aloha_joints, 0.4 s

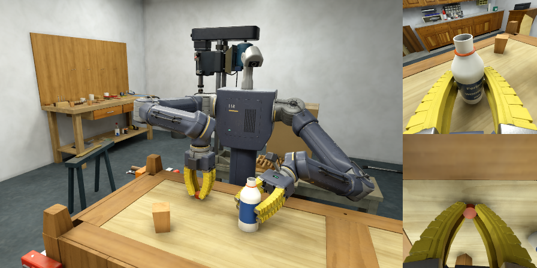R joints 95 16 -92 83 -120 109 -138, 640 -28 1069, 0 0 -100, 18 98 0, 16. L joints 50 38 -43 107 -154 54 8, 751 156 1117, 81 -50 -31, -52 -85 0, 51. Camera 1377 244 1502, -90 -33 -27, -35 94 2
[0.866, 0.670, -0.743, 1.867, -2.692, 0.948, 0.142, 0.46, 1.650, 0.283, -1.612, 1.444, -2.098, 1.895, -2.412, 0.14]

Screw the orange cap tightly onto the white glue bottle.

[0.868, 0.673, -0.744, 1.877, -2.686, 0.952, 0.141, 0.36, 1.664, 0.283, -1.612, 1.443, -2.090, 1.904, -2.417, 0.02]
